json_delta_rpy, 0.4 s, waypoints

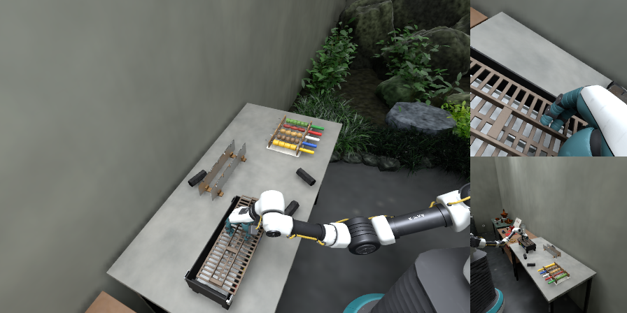R 722 -268 156, 7 14 -99, 87 -49 0, 42, tips 14 18 124, 24 75 125, 6 76 125, -10 40 59, -19 36 58. Base. Camera 702 227 1030, 1 -72 -69, -100 4 -6

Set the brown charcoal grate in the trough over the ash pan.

{"arm": {"position": {"x": 25.9, "y": -3.1, "z": -2.0}, "rotation": {"roll": -1.5, "pitch": 0.6, "yaw": -0.7}, "grip": 0.29, "thumb": {"thumb_x": 3.1, "thumb_y": 25.9, "thumb_z": -6.6}, "index": {"index_x": -1.4, "index_y": -15.0, "index_z": -3.1}, "middle": {"middle_x": -0.5, "middle_y": -12.6, "middle_z": -3.5}, "ring": {"ring_x": 0.7, "ring_y": 0.1, "ring_z": 0.1}, "little": {"little_x": 0.9, "little_y": 0.6, "little_z": 0.0}}, "base": {"forward": -0.2, "left": 0.1, "turn_left": 0.0}}
